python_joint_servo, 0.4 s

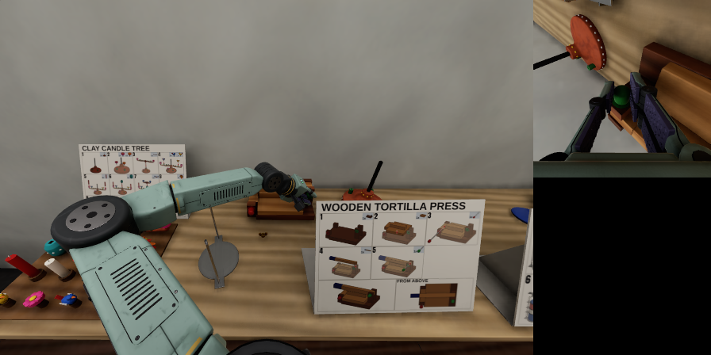R joints -59 102 92 118 79 33 112, 753 -163 111, 39 -65 -65, -1 71 -71, 22. Torso joints 618. Base. Camera 243 0 565, 81 0 -58, 0 -100 0
arm.servo_j([-1.023, 1.786, 1.608, 2.053, 1.371, 0.582, 1.961])
arm.gripper.move(0.022)
torso.move(0.618)
base.move(0.000, 0.000, 0.000)

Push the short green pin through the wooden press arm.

arm.servo_j([-1.023, 1.787, 1.609, 2.053, 1.380, 0.575, 1.959])
arm.gripper.move(0.042)
